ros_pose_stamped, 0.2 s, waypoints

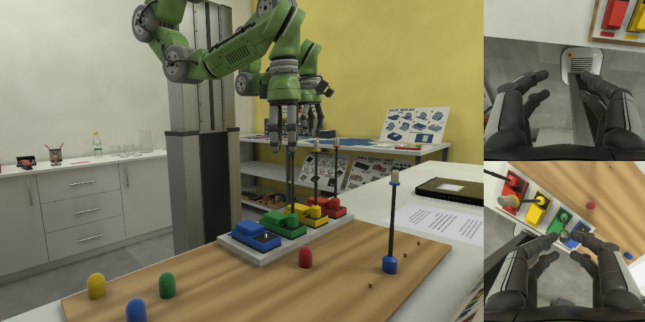R 367 -165 986, 0 0 -100, 49 -87 0, 17, tips 18 -16 147, 18 17 147, -18 17 147, -18 -16 147. L 220 180 993, 0 0 -100, -4 -100 0, 49, tips 18 33 147, 18 -32 147, -18 -32 147, -18 32 147. Base. Camera 727 -676 1057, -68 71 -17, 72 69 -3
right_pose: {position: {x: 0.3675, y: -0.1654, z: 0.9858}, orientation: {x: -0.967, y: -0.254, z: -0.003, w: 0.001}}
right_gripper: {position: 0.0174}
right_thumb: {thumb_x: 0.0180, thumb_y: -0.0164, thumb_z: 0.1466}
right_index: {index_x: 0.0184, index_y: 0.0170, index_z: 0.1469}
right_middle: {middle_x: -0.0184, middle_y: 0.0167, middle_z: 0.1466}
right_ring: {ring_x: -0.0184, ring_y: -0.0164, ring_z: 0.1466}
left_pose: {position: {x: 0.2205, y: 0.1798, z: 0.9935}, orientation: {x: -1.000, y: 0.019, z: -0.001, w: 0.002}}
left_gripper: {position: 0.0493}
left_thumb: {thumb_x: 0.0184, thumb_y: 0.0328, thumb_z: 0.1465}
left_index: {index_x: 0.0184, index_y: -0.0325, index_z: 0.1466}
left_middle: {middle_x: -0.0184, middle_y: -0.0325, middle_z: 0.1466}
left_ring: {ring_x: -0.0184, ring_y: 0.0325, ring_z: 0.1466}
base: {forward: 0.0000, left: 0.0000, turn_left: 0.000}

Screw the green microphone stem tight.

right_pose: {position: {x: 0.3669, y: -0.1647, z: 0.9866}, orientation: {x: -0.968, y: -0.250, z: -0.003, w: 0.001}}
right_gripper: {position: 0.0084}
right_thumb: {thumb_x: 0.0180, thumb_y: -0.0114, thumb_z: 0.1466}
right_index: {index_x: 0.0184, index_y: 0.0110, index_z: 0.1469}
right_middle: {middle_x: -0.0184, middle_y: 0.0117, middle_z: 0.1466}
right_ring: {ring_x: -0.0184, ring_y: -0.0114, ring_z: 0.1467}
left_pose: {position: {x: 0.2206, y: 0.1797, z: 0.9934}, orientation: {x: -1.000, y: 0.019, z: -0.001, w: 0.001}}
left_gripper: {position: 0.0496}
left_thumb: {thumb_x: 0.0184, thumb_y: 0.0332, thumb_z: 0.1470}
left_index: {index_x: 0.0184, index_y: -0.0324, index_z: 0.1469}
left_middle: {middle_x: -0.0184, middle_y: -0.0324, middle_z: 0.1469}
left_ring: {ring_x: -0.0184, ring_y: 0.0324, ring_z: 0.1469}
base: {forward: 0.0001, left: 0.0001, turn_left: 0.000}
